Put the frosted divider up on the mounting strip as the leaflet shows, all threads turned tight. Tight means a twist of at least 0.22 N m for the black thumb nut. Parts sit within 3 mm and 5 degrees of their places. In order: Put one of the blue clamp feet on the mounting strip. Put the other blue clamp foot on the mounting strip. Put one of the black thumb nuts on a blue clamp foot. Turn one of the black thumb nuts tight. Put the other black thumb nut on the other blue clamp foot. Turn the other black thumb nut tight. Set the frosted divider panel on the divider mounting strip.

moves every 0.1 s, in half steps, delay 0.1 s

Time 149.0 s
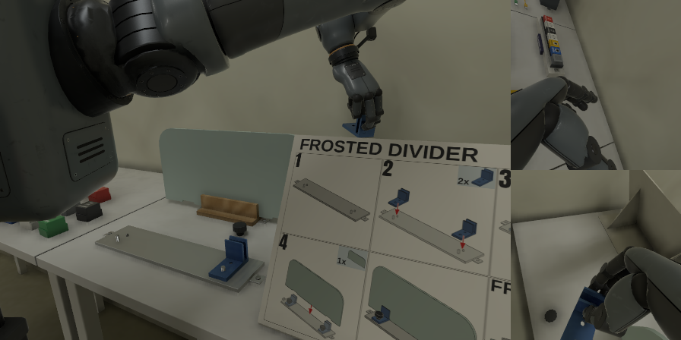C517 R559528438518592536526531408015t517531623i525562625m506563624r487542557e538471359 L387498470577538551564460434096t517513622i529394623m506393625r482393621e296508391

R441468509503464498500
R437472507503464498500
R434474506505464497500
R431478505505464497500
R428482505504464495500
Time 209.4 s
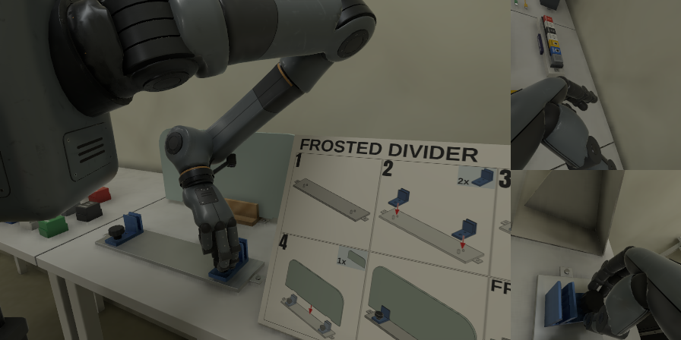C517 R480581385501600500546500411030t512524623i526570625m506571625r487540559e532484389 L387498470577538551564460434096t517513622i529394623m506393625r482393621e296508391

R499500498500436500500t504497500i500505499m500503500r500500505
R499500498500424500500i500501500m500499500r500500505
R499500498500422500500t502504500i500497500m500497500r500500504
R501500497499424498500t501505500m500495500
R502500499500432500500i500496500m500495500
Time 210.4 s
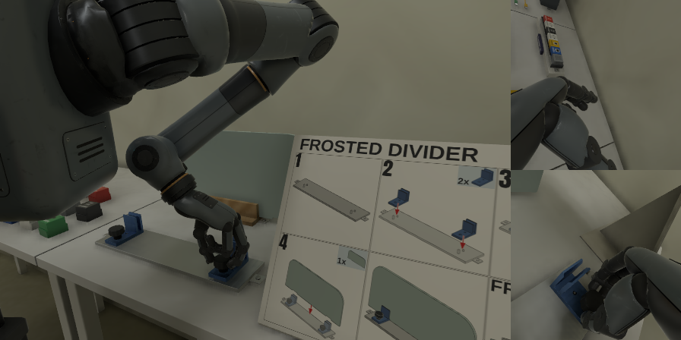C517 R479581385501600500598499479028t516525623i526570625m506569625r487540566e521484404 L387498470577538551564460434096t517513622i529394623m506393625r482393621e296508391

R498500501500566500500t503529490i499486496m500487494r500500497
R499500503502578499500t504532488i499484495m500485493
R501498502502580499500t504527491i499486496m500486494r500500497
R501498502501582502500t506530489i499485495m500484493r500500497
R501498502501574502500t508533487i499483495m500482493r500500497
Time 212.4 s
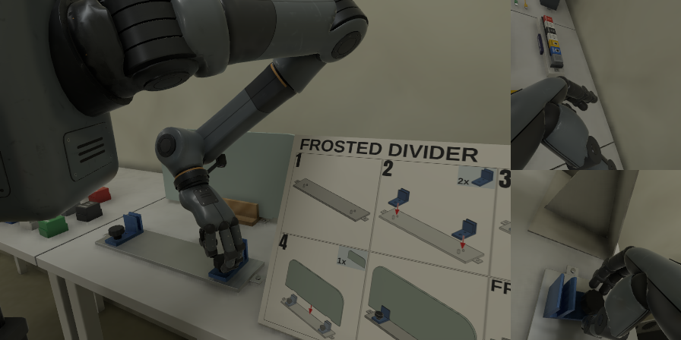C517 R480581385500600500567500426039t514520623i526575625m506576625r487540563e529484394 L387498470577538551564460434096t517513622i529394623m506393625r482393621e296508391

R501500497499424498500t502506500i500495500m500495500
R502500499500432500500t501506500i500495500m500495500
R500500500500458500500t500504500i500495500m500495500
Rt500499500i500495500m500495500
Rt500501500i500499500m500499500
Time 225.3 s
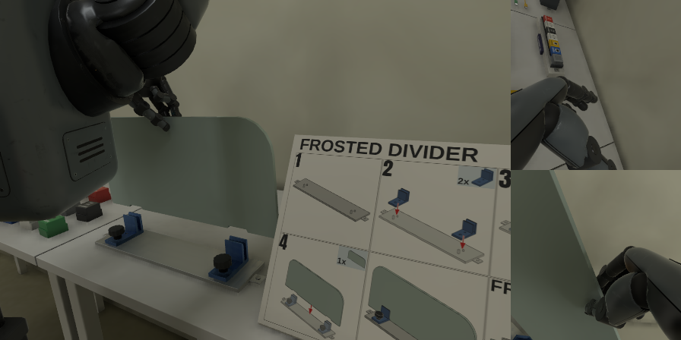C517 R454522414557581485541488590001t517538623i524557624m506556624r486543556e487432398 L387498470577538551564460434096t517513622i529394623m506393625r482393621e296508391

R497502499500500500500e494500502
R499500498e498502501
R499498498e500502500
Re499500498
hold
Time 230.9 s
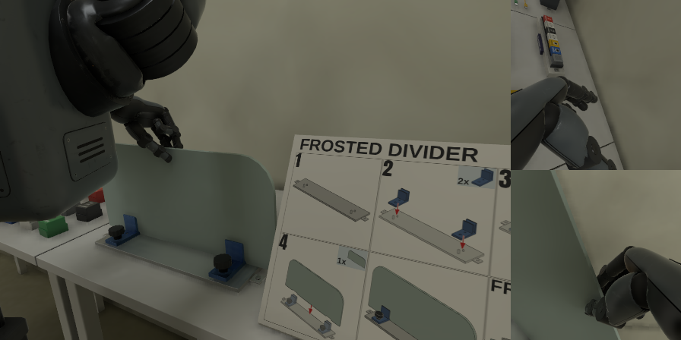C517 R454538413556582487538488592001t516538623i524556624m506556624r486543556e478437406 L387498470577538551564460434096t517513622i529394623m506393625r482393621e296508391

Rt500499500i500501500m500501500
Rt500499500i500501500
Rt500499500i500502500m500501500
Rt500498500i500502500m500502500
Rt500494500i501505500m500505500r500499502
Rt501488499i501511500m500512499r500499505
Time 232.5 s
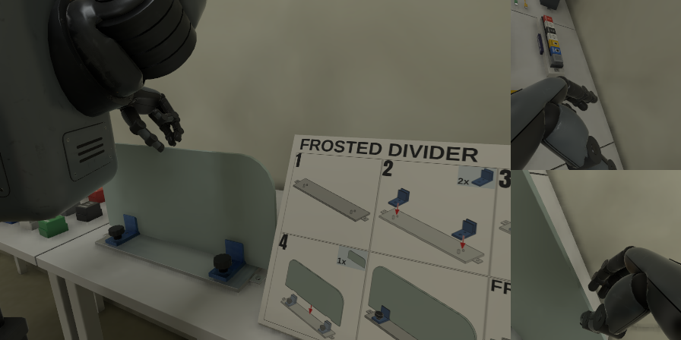C517 R452529414556582488538488592032t517522624i526571625m506571625r487540566e483433401 L387498470577538551564460434096t517513622i529394623m506393625r482393621e296508391

R501420504e545474445
R501430502
R499448496500504500500
R499472496m500501500
hold
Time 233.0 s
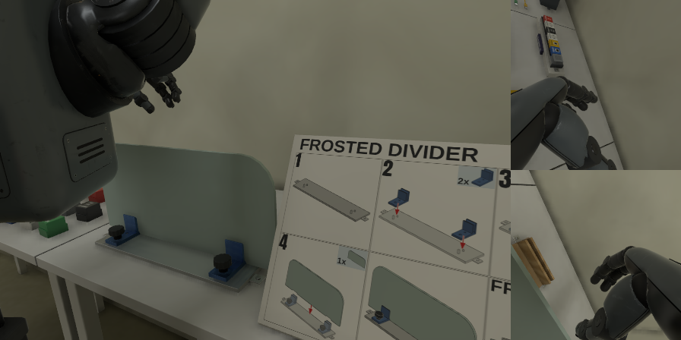C517 R452510414555582488538488592056t517511624i527583625m506583625r487540566e493428390 L387498470577538551564460434096t517513622i529394623m506393625r482393621e296508391

hold
hold
hold
hold
hold
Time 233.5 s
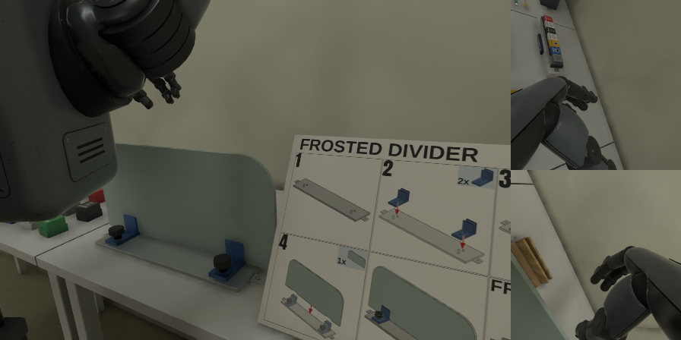C517 R452509414556582488538488592057t517510624i527583625m506584625r487540566e493428389 L387498470577538551564460434096t517513622i529394623m506393625r482393621e296508391

hold
hold
hold
hold
hold
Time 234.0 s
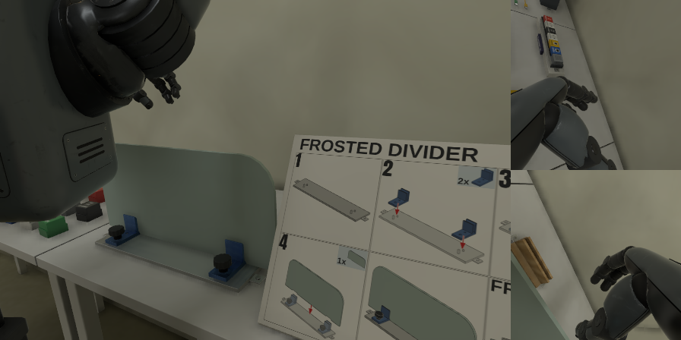C517 R452509414556582488538488592057t517510624i527583625m506584625r487540566e493428389 L387498470577538551564460434096t517513622i529394623m506393625r482393621e296508391

done
